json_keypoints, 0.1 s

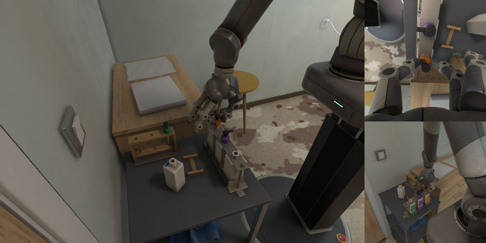R 462 -63 1016, 7 0 -100, 98 19 7, 24, tips 0 -25 175, 30 95 176, 0 23 177, -30 95 176. Base. Camera 636 487 1461, -6 -78 -62, -99 13 -7
{"arm": {"points": [454.3, -63.8, 1135.3, 440.4, -67.6, 1014.1, 484.0, -59.0, 1017.0], "thumb": [0.0, -24.9, 175.2], "index": [30.3, 94.9, 176.4], "middle": [0.0, 22.9, 177.3], "ring": [-30.3, 94.8, 176.5]}, "base": [0.0, 0.0, 0.000]}

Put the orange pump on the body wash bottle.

{"arm": {"points": [454.8, -64.3, 1133.7, 449.2, -66.1, 1012.9, 477.5, -60.6, 1015.0], "thumb": [0.0, -13.9, 171.7], "index": [30.3, 95.9, 175.4], "middle": [0.0, 5.9, 171.3], "ring": [-30.3, 95.8, 175.5]}, "base": [0.1, 0.0, 0.000]}
